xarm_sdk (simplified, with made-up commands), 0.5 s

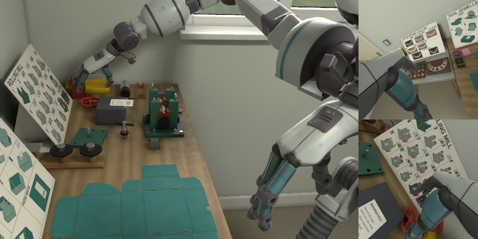R 490 -891 128, -4 -37 -93, 99 -13 0, 112, tips 21 -9 153, 34 124 155, 9 124 155. L 563 210 371, 0 0 -100, -100 0 0, 119, tips 21 14 152, 30 -130 154, 6 -130 154. Base. Camera 986 518 758, -48 -74 -47, -85 52 5
right.set_servo_cartesian([490.4, -890.8, 127.7, 179.7, 21.8, 82.4])
right.set_gripper_position(801)
right.move_thumb(21.3, -8.5, 153.1)
right.move_index(34.0, 123.9, 154.8)
right.move_middle(9.4, 124.2, 154.7)
left.set_servo_cartesian([563.5, 210.1, 371.4, -180.0, 0.0, -89.9])
left.set_gripper_position(850)
left.move_thumb(21.4, 13.5, 151.9)
left.move_index(29.9, -129.6, 153.6)
left.move_middle(5.8, -130.1, 154.5)
base.move(0.0, 0.0, 0.0)

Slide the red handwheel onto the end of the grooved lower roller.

right.set_servo_cartesian([484.9, -969.7, 83.4, 179.2, 25.6, 69.4])
right.set_gripper_position(800)
right.move_thumb(21.4, -7.8, 153.1)
right.move_middle(9.4, 124.4, 154.7)
left.set_servo_cartesian([563.6, 209.5, 371.8, -180.0, 0.0, -89.9])
base.move(0.1, 0.0, 0.0)
